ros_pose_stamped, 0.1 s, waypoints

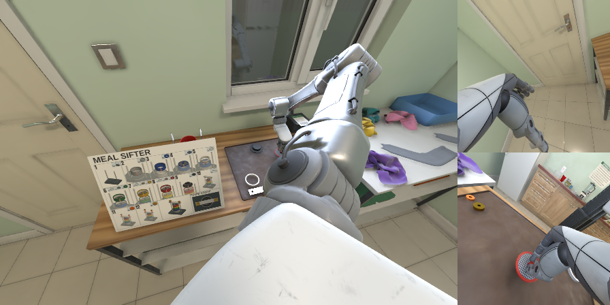R 243 -692 60, 0 0 -100, -82 58 0, 0, tips 17 39 134, 17 63 135, 7 48 71, -11 45 62. L 490 448 372, 0 0 -100, -100 0 0, 104, tips 9 10 133, 25 -112 135, 6 -113 135, -11 -113 131. Base. Head -51 45. Camera 103 -64 626, 44 -55 -71, -78 -62 0
right_pose: {position: {x: 0.2425, y: -0.6925, z: 0.0600}, orientation: {x: 0.459, y: -0.888, z: 0.002, w: 0.000}}
right_gripper: {position: 0.0000}
right_thumb: {thumb_x: 0.0167, thumb_y: 0.0391, thumb_z: 0.1339}
right_index: {index_x: 0.0171, index_y: 0.0626, index_z: 0.1351}
right_middle: {middle_x: 0.0072, middle_y: 0.0479, middle_z: 0.0708}
right_ring: {ring_x: -0.0109, ring_y: 0.0446, ring_z: 0.0622}
left_pose: {position: {x: 0.4897, y: 0.4481, z: 0.3721}, orientation: {x: 0.707, y: -0.707, z: -0.001, w: 0.001}}
left_gripper: {position: 0.1037}
left_thumb: {thumb_x: 0.0088, thumb_y: 0.0099, thumb_z: 0.1331}
left_index: {index_x: 0.0249, index_y: -0.1125, index_z: 0.1348}
left_middle: {middle_x: 0.0065, middle_y: -0.1126, middle_z: 0.1353}
left_ring: {ring_x: -0.0114, ring_y: -0.1133, ring_z: 0.1313}
base: {forward: 0.0000, left: 0.0000, turn_left: 0.000}
head: {pan: -0.898, tilt: 0.787}

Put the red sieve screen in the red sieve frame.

right_pose: {position: {x: 0.2427, y: -0.6921, z: 0.0677}, orientation: {x: 0.459, y: -0.888, z: 0.001, w: 0.001}}
right_gripper: {position: 0.0007}
right_thumb: {thumb_x: 0.0170, thumb_y: 0.0480, thumb_z: 0.1308}
right_index: {index_x: 0.0183, index_y: 0.0551, index_z: 0.1327}
right_middle: {middle_x: 0.0072, middle_y: 0.0490, middle_z: 0.0674}
right_ring: {ring_x: -0.0109, ring_y: 0.0462, ring_z: 0.0605}
left_pose: {position: {x: 0.4903, y: 0.4486, z: 0.3717}, orientation: {x: 0.707, y: -0.707, z: 0.000, w: 0.001}}
base: {forward: 0.0003, left: 0.0004, turn_left: 0.000}
head: {pan: -0.895, tilt: 0.786}
